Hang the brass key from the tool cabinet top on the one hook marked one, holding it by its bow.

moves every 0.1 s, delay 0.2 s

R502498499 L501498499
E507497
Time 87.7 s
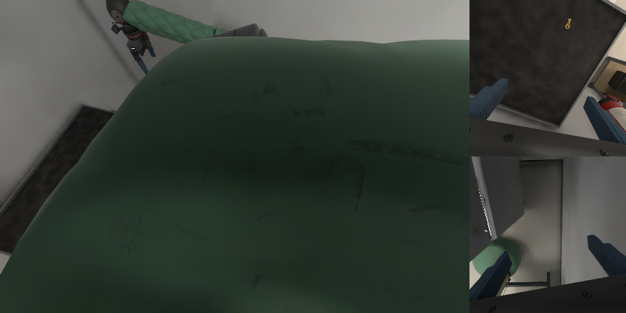C568 R400640428500600500506500600110e523614412 L325617253500600500494500400110e372582137 E413568

E527491
E556481
E587470
E616459
L501499498 E639451
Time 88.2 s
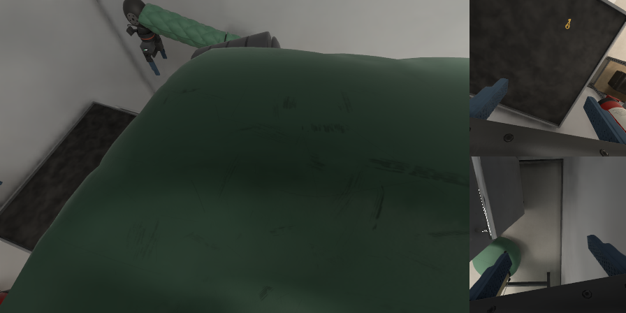C566 R418641436500600500515500599110e539614409 L327617269500600500485500401110e363583149 E419567

E654446
R500498498 E660444
E657445
E646449
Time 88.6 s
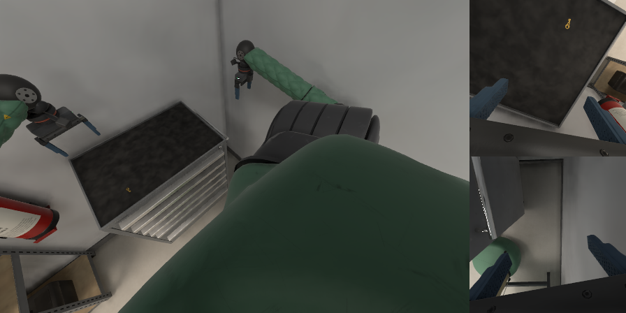C556 R534643448500600500564500577110e623617361 L369620352500600500436500423110e338586231 E450555

E625456
E598466
E565477
hold
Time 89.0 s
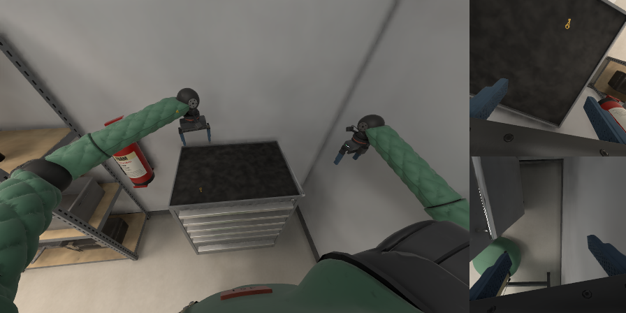C543 R656647383500600500597500523110e676621261 L467624405500600500403500477110e369590327 E487543

hold
hold
hold
hold
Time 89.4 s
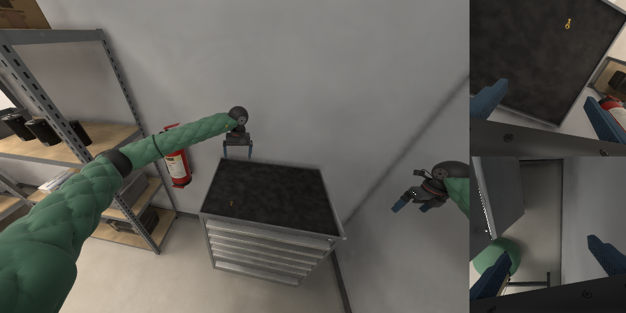C538 R686649345500600500600500501110e678623221 L506626408500600500400500499110e393591353 E500538

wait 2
L498500497500497500500
L498503495500492500497
L497507493500484500500
L497510491500477500491
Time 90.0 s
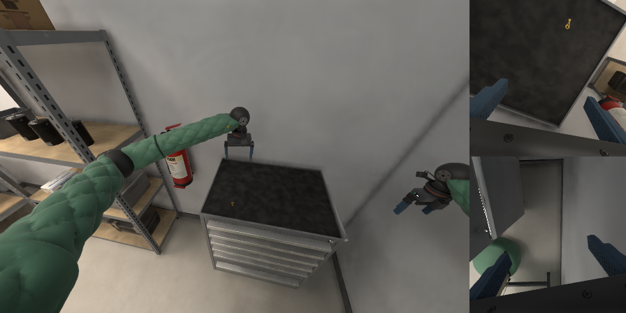C538 R686649344500600500600500500110e678623220 L507626407500600500400500498110e394592353 E500538

L496513488500472500500e497500499
L495515486501468500494e495500498
L494515486501466500500e497508496
L495516485500465499494e500520493
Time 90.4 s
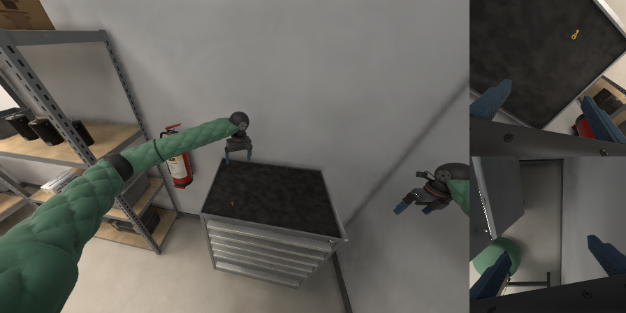C538 R686649344500600500600500500110e678623220 L506631404500600499405500467101e392594352 E500538

L495516486500465499500e501521493
L495517486500465500494e502521493
L495517486500466500500
L495516486500466500493
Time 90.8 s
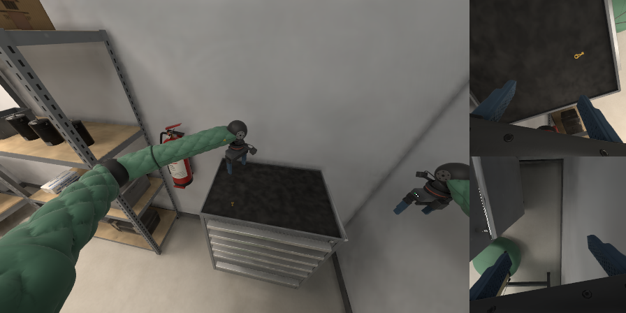C538 R686649344500600500600500500110e678623220 L504638399500600500434500425089e389600348 E500538

L495516486500465500500
L495516486500465500494
L495517487500465500500
L496517487500465500494
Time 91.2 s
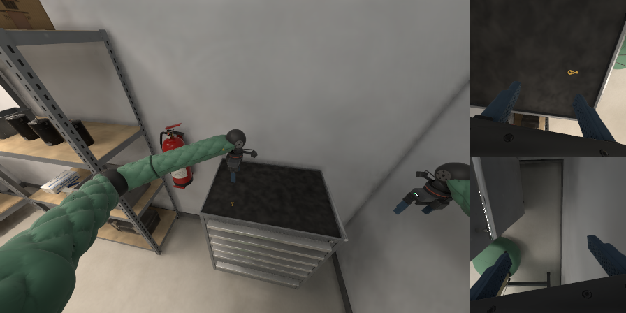C538 R686649344500600500600500500110e678623220 L503645393500600500480500402076e387608344 E500538

L496517486500466500500e504525488
L496517486500466500494e504526486
L496517488500466500500e503521488
L496517488501466500494e498507495
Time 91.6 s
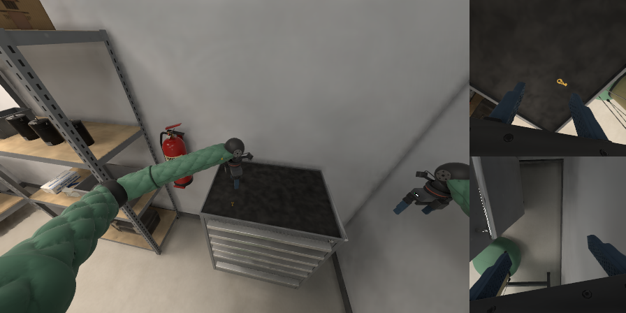C538 R686649344500600500600500500110e678623221 L501653388500600500531500405064e386618339 E500538

L496518488500466500500e498506495
L495517489500466500494
L496518490500466500500
L497517492500469500500
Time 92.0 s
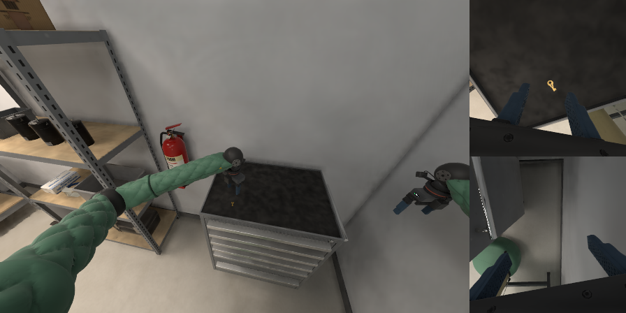C538 R686649344500600500600500500110e678623221 L500661383500600500573500432052e384623334 E500538

L497515493500472500500
L497513494500476500500
L498511495501483500500
L498511495500489500500
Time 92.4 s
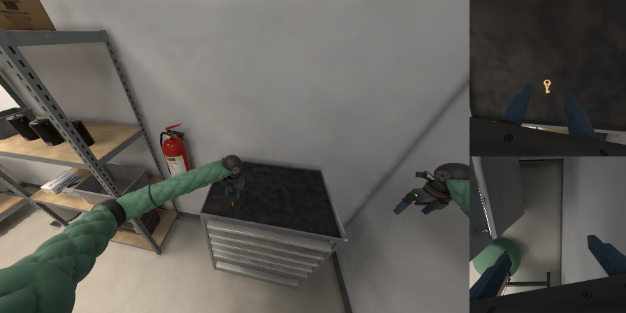C538 R686649344500600500600500500110e678623221 L499669380500600500596500473046e385632328 E500538

L498509496500494500500
L498506497
L499503497
hold
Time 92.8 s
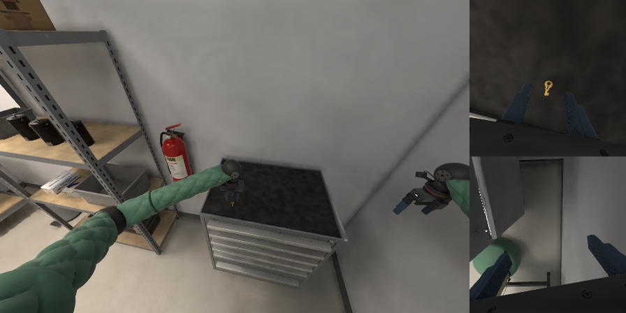C538 R686649344500600500600500500110e678623221 L498674379500600500600500492046e385636325 E500538

L499499499
hold
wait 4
L498497498
hold
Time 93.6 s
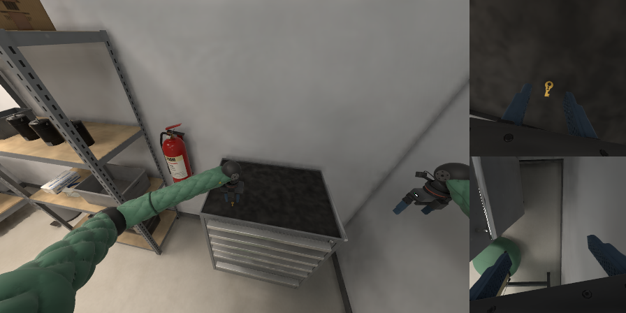C538 R686649344500600500600500500110e678623221 L498676378500600500600500492046e385637324 E500538

hold
hold
L500502498500501500478
L500506497500502500474
L500509497500503500500
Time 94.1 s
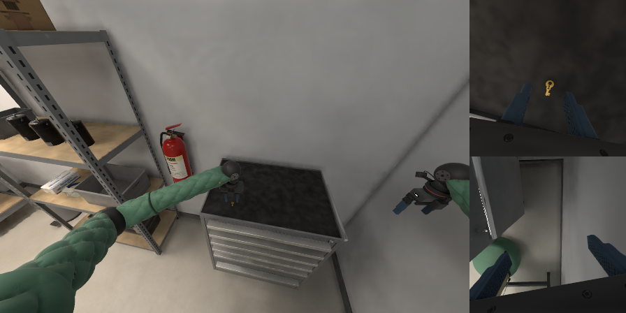C538 R686649344500600500600500500110e678623221 L498675378500600500600500492046e384637324 E500538

L499511497501503500500
L499509498501502500500
L499507499
L499505499
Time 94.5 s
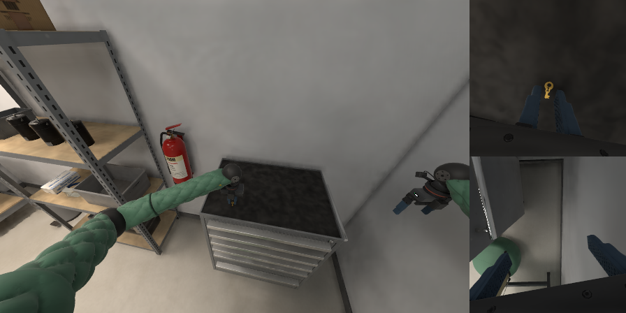C538 R686649344500600500600500500110e678623221 L498679377500600500599500488020e384638323 E500538

L499503499
hold
hold
L499501499500500500495
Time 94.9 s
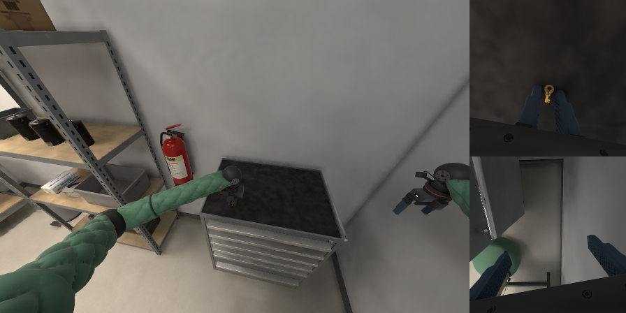C538 R686649344500600500600500500110e678623221 L498682377500600500599500487020e384638323 E500538

hold
hold
L499501499500500500495
hold
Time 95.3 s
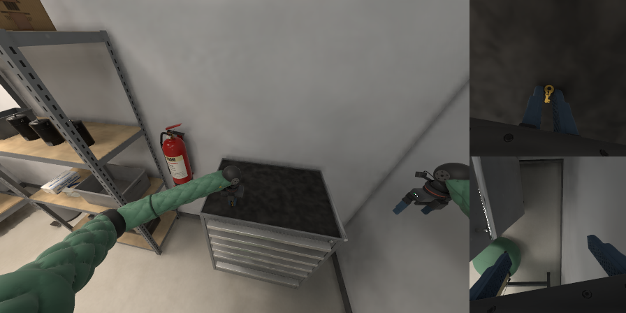C538 R686649344500600500600500500110e678623221 L498682377500600500599500487015e384638323 E500538

L499501498500500500497
hold
L499501498500500500497
L499501498497500500497
L499500498491500501497
L499500499486501502497e516497513
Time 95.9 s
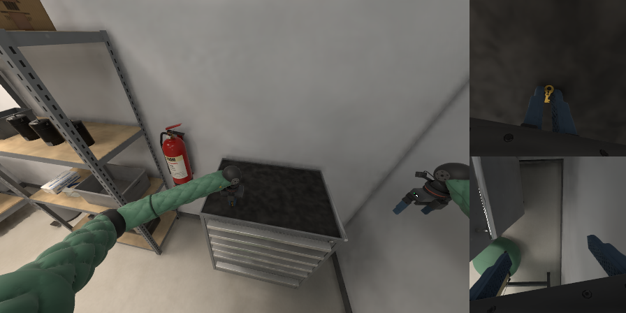C538 R686649344500600500600500500110e678623221 L498681377500600500599500487013e384638323 E500538

L500500499484501502497e515489519
L499500499484500502497e513482522
L499500499484499502497e512479522
L498498499488500501497e510482519
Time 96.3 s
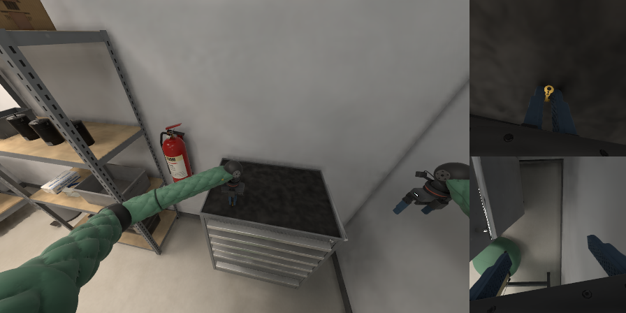C538 R686649345500600500600500500110e678623221 L499681377497598480599500486013e388636328 E500538

L498496499494500501497e506485514
L499491499500500500497e501483512
L499484499504500499497e497481511
L499479499508500499497
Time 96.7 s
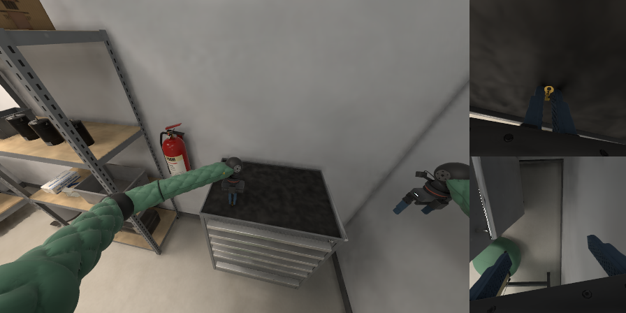C538 R686649344500600500600500500110e678623221 L498680377495594467599500487013e389628334 E500538

L499475500511500499497
L500472500512500498497
L499470499513500498497
L498472498513500498497
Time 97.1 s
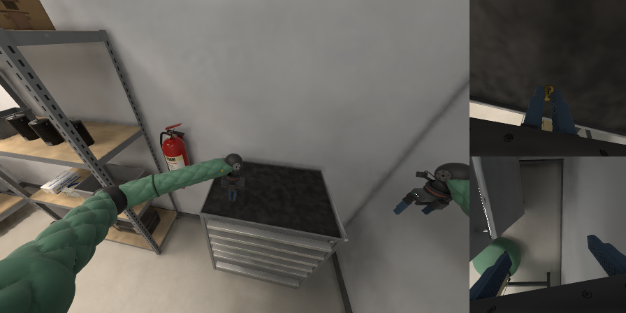C538 R686649344500600500600500500110e678623220 L498671378497598479599500487013e385621336 E500538

R499498499 L499477497511500498497
L499483498508500499497
L499488499505500499497
L499493499502500499497
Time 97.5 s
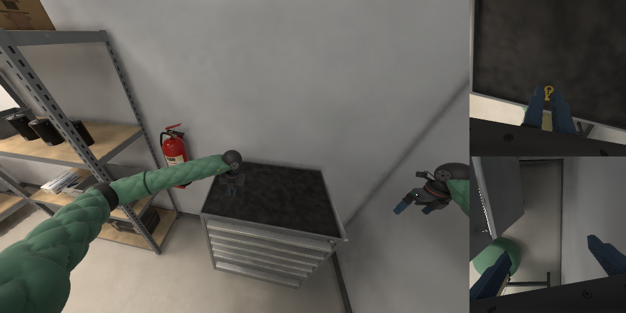C538 R686649344500600500600500500110e678623221 L499660377500600497599500487013e380616336 E500538

L499497499501500500505
hold
hold
hold
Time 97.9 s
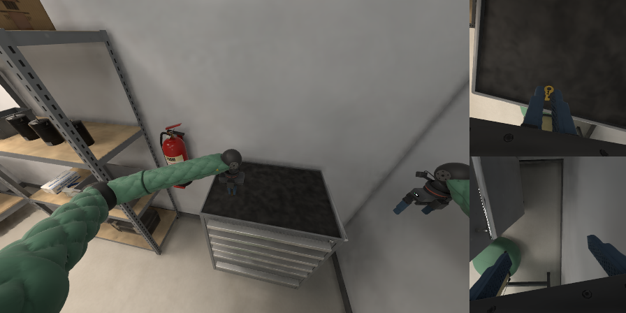C538 R687649344500600500600500500110e678623221 L498658377500600500599500487012e379615336 E500538

B501503497
B502512488
B505524475
B508536463
B511547451
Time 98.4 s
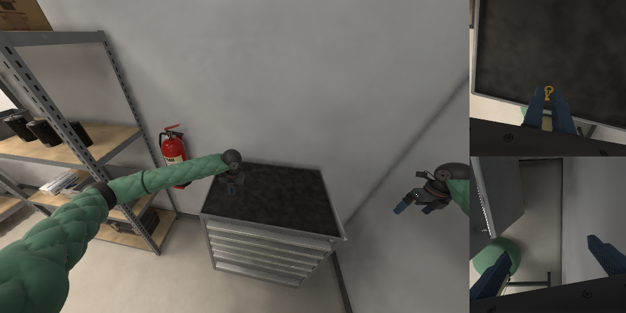C538 R686650344500600500600500500110e677623221 L498658377500600500599500487012e377615336 E500538

B513555444
B514560439
B514563436
B514561437
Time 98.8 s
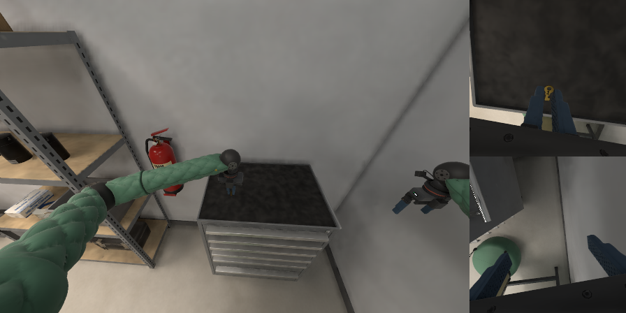C538 R685649344500600500600500500110e677623221 L497658377500600500599500487012e377615336 E500538

B513556442
B511549450
B509541457
L499498498 B507529470
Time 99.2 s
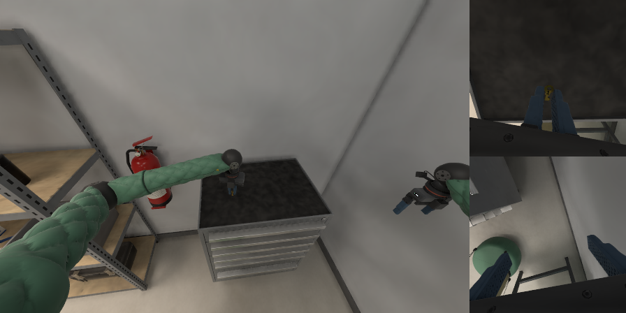C538 R687649345500600500600500500110e680623221 L499658378500600500599500487012e381615337 E500538

B504516483
B499507491
B491505486
B482509473
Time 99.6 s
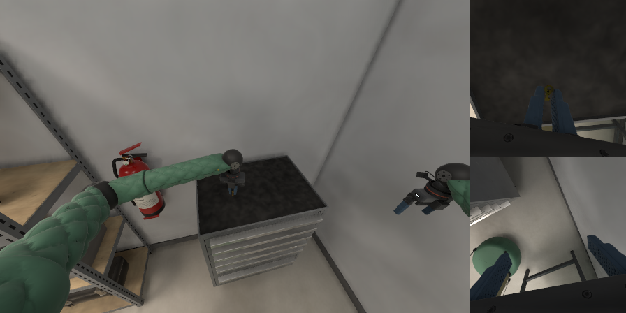C538 R688649344500600500600500500110e680623220 L500658377500600500599500487012e382615337 E500538

B473514460
B466519448
B460522439
B455525431
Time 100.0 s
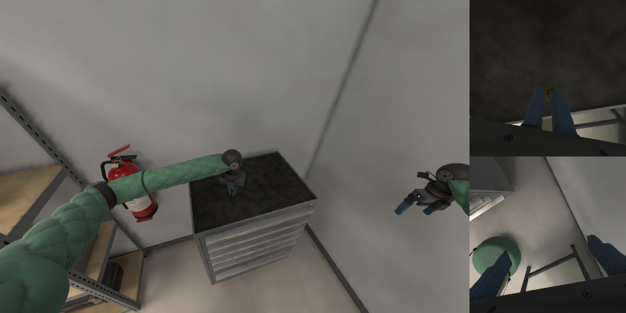C538 R686650342500600499600500500110e677623217 L498658375500600500599500487012e377615333 E500538

B452527426
B454527428
B456526431
B459523436
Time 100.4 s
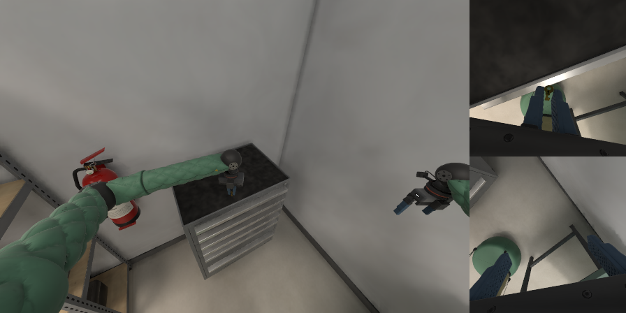C538 R686649344500600500600500500110e678623221 L498658377500600500599500487012e378615336 E500538

B464520443
B473515457
B480511469
B490505485
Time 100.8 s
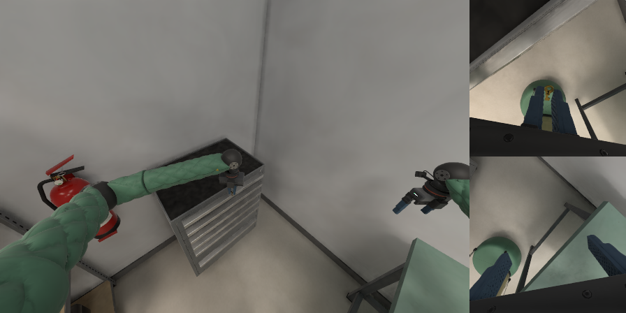C538 R686649345500600500600500500110e678623223 L498658378500600500599500487012e379615338 E500538

B494500491
B493493486
B487487474
B480481462
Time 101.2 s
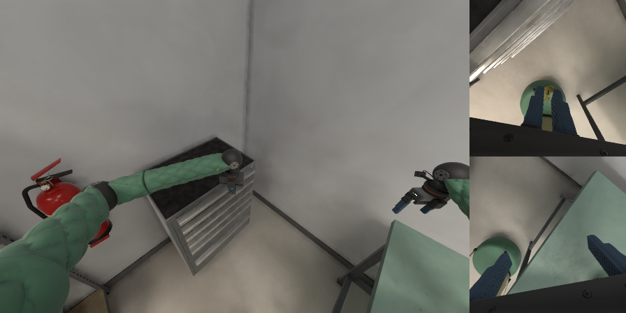C538 R687649346500600500600500500110e679623223 L499659379500600500599500487012e380615338 E500538

B473475450
B468471442
B463467433
B461466428
